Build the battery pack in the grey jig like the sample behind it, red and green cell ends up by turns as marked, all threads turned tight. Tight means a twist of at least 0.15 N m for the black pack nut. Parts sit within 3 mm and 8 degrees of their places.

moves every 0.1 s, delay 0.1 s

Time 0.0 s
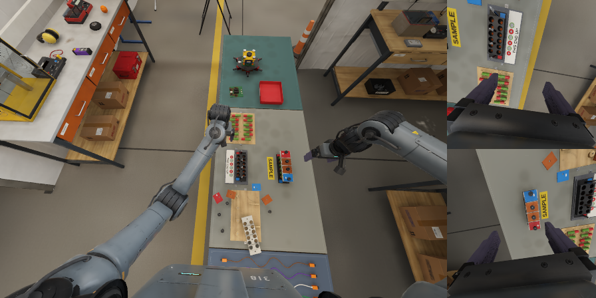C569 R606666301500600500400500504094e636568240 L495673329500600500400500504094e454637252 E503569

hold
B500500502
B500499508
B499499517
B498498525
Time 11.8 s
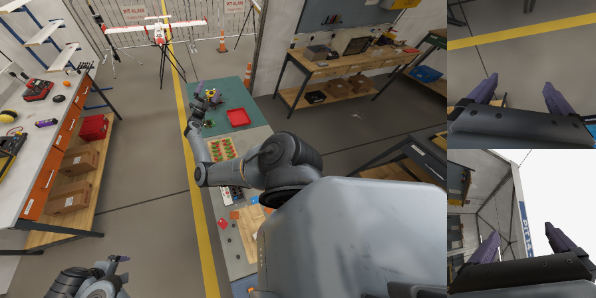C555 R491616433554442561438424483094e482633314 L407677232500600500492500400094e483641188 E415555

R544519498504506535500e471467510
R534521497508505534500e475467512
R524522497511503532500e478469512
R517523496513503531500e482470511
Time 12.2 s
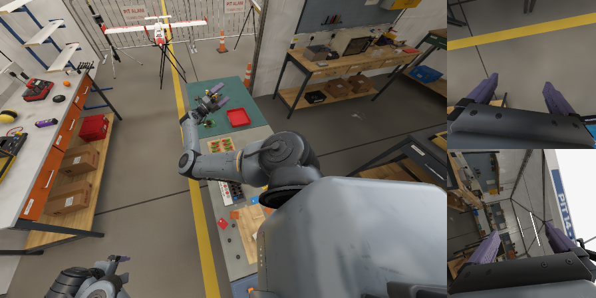C556 R504631428581471552481405476094e469625315 L404683229500600500492500400094e479647185 E415555

R511524495514503530500e485471510
R506524495515503528500e487472510
R501524494515504527500e489473509
R497524493514505526500e490473509
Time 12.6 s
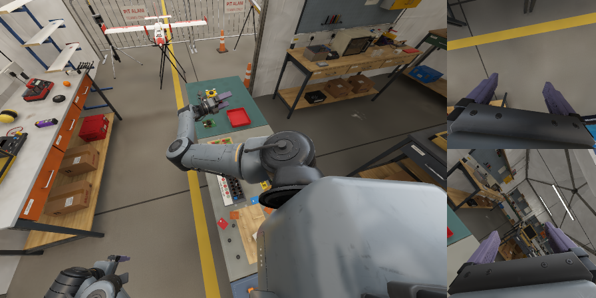C555 R509636429590498544520413455094e465607322 L407677232500600500492500400094e483641188 E415555

R494523492514505525500e490475507
R491523491514506523500e492476506
R489522490513508522500e495477508
R487520490512508521500
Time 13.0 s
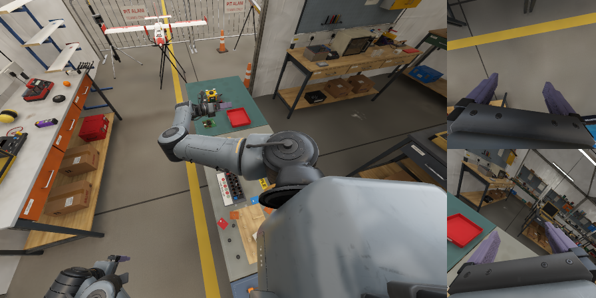C555 R505647425590522538543436436094e462597325 L407677232500600500492500400094e483641188 E415555

R485519490512508520500
R483518489511509519500
R482515489510509517500e497482506
R482513489509509516500e498484504
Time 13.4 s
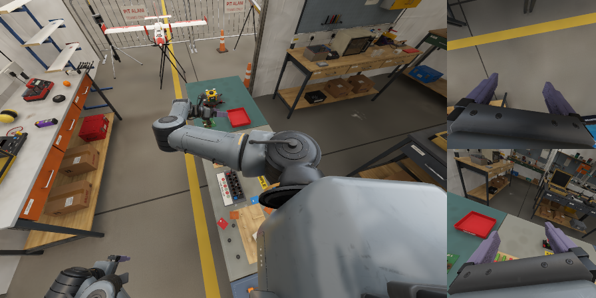C555 R499654421586539533548459422094e460589327 L407677232500600500492500400094e483641188 E415555

R482513489508509515500e498483505
R481511490507509514500e499483506
R481509490506509513500e500485505
R482508490505508512500
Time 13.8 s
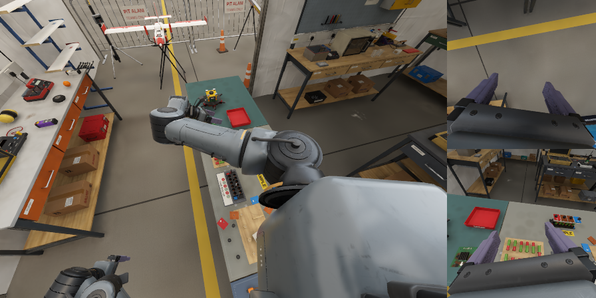C555 R490659416579556526542481411094e460581329 L407677232500600500492500400094e483641188 E415555

R484507492505507510500
R485506493505507509500
R486504493504507508500
R487503493503506507500
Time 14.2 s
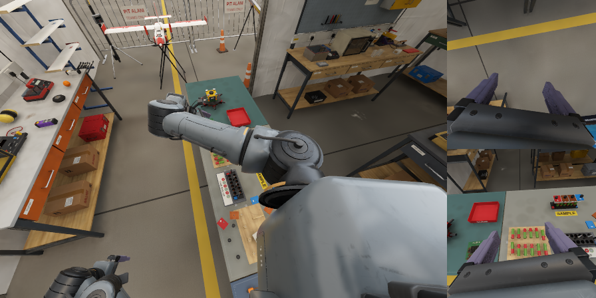C555 R484661413573564523535493407094e460576330 L407677232500600500492500400094e483641188 E415555

R488503494502505506500
R491503495502504505500
R493501497501503504500
R495501498501502503500e501501500
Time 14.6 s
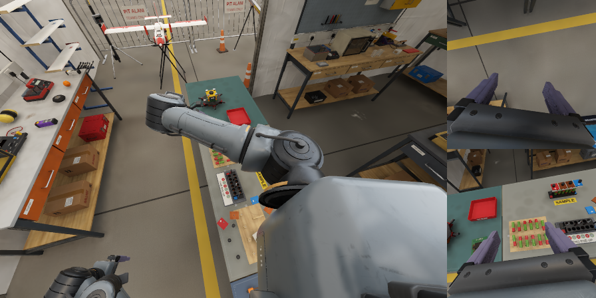C555 R478663410569570520528499404094e460572331 L407677232500600500492500400094e483641188 E415555

R497501499e499503500
R499500499
R499500499
hold
